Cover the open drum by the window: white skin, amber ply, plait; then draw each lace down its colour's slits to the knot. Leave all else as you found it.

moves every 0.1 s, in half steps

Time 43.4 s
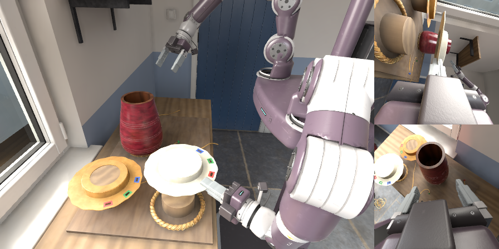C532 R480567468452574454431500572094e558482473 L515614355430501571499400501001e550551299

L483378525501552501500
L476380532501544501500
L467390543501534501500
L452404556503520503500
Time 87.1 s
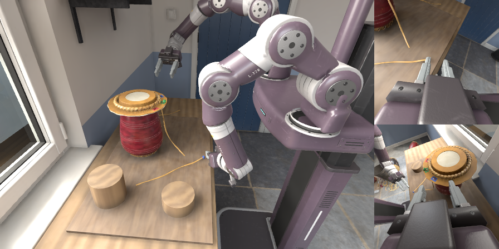C532 R477576470476553418404500528060e539504489 L529639414477550584596499527030e522546366

hold
hold
hold
hold
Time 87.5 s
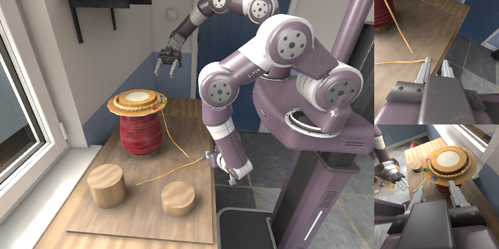C532 R477576470476553418404500528060e539504489 L529639414477550584596499527030e522546366

hold
hold
hold
hold
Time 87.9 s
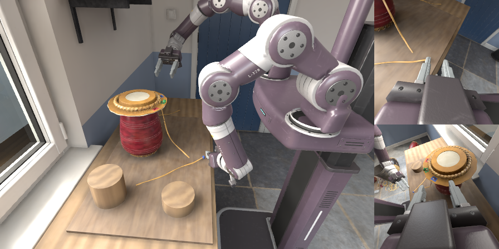C532 R477576470476553418404500528060e539504489 L529639414477550584596499527030e522546366

hold
hold
L505476483497504503500
R504496498 L507458471494506503500
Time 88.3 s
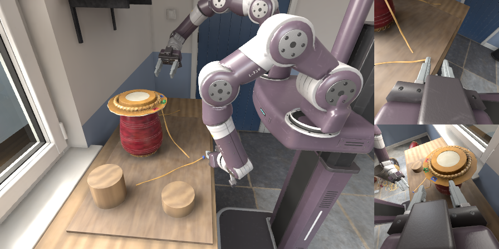C532 R477576470477553418404500528060e539504489 L529638413477550583597500526030e522543364

L506468478
Re500498500 Le515482492
L501496499497504503514
L500486492485516511500
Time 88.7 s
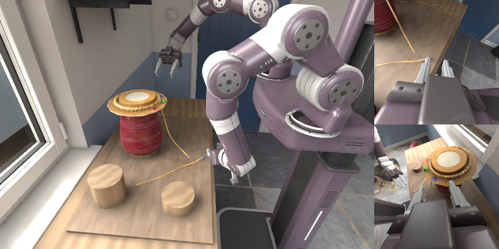C532 R478576470476553419404500528060e539504489 L530634410479552583597502524044e524538360

L496474483473530518500
L495470482464536522500
L493472481463536523500
L486476482462536525500
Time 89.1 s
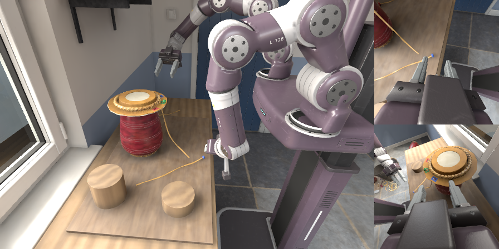C532 R478576470477553418404500528060e539504489 L528628407488568572598520498044e527520364

L478482483462534527500
L468492487462528530500
L456500492459522533500
L443508497460518539500
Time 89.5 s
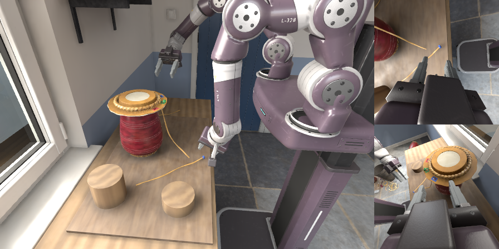C532 R478576470477553418404500528060e539504489 L522626404486582555590534472044e534509373

L432516501463514542500
L421524498461512540500
L411526495460512539500
L401526481459518528500
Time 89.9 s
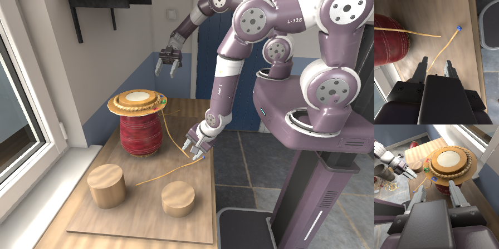C532 R478576470476553418404500528060e539504489 L504631405462588530571548448044e542513381

L395524467457526515500
L396520454459530498500
L399518444461532484500
L403514434462530476500
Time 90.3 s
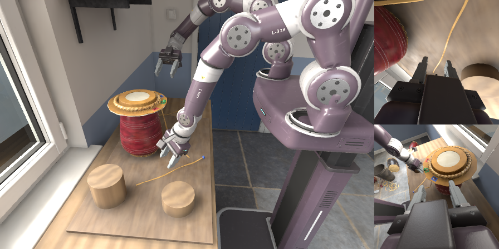C532 R478576470476553419404500528060e539504489 L482636397467594510555528422044e532521381

L410510432465528474500
R503498497501498501500 L429506444471524479500
L450504460478516486500
L475502477490508493500
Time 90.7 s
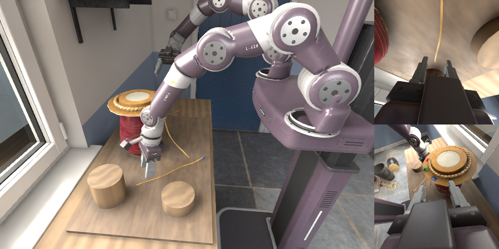C532 R477576470477553419404500527060e539504489 L467638387483598496544504410044e521529379

L492500490496502499500
hold
hold
L509514502501500501480
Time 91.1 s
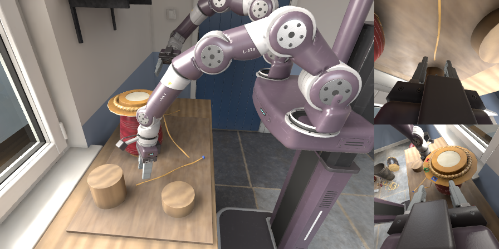C532 R478576470477553419404500527060e539504489 L465638385484598492542500409044e520530379

L516530509
L518538510
L516538506
L510534504
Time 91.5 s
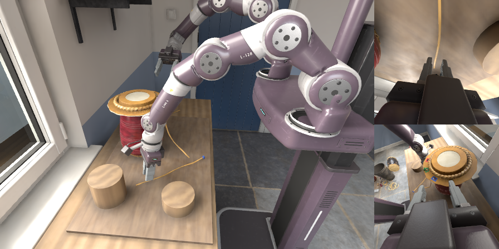C532 R477576470477553419404500527060e539504489 L467645387484598493542500409024e520535380

L506526500
L504514498
hold
hold
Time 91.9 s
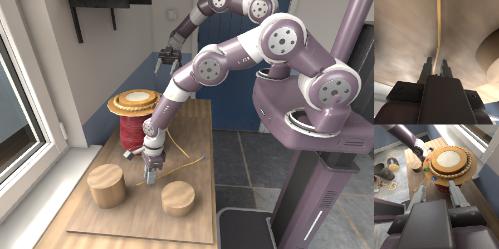C532 R477576470477553419404500527060e539504489 L468650387484598493542500409024e519538381

L501498499
hold
L501502499
L501504499
L501506499
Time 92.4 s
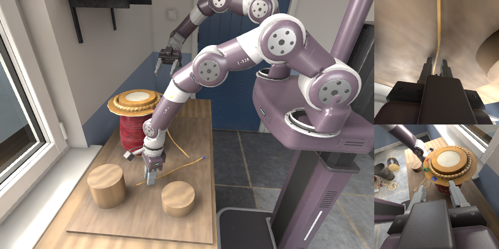C532 R478576470477553419404500527060e539504489 L468650387484598493542500409024e519539381

L500504500
L501504501
L501498499
hold
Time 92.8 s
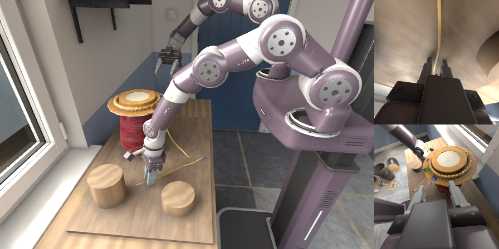C532 R478576470477553419404500527060e539504489 L468651387484598493542500409024e519540381

hold
hold
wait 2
L503498500500500500476
hold
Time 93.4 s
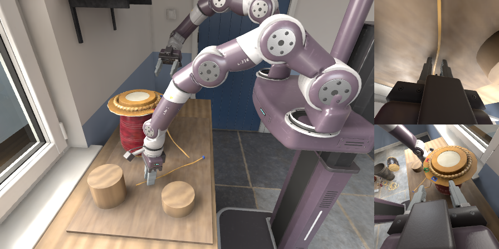C532 R478576470477553419404500527060e539504489 L468651388484598493542500409017e519539381

L501498499
hold
hold
hold
L503470500500498500500
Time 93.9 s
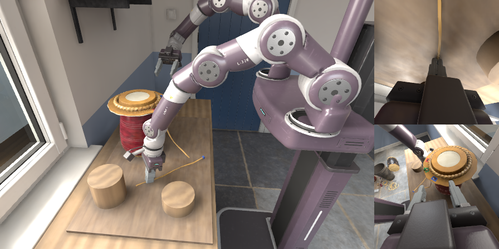C532 R478576470477553419404500527060e539504489 L468651387484598493542500409003e519539381

L509440505501494501500
L531430528508480500500
L554436554515464498500
L569448570520454496500
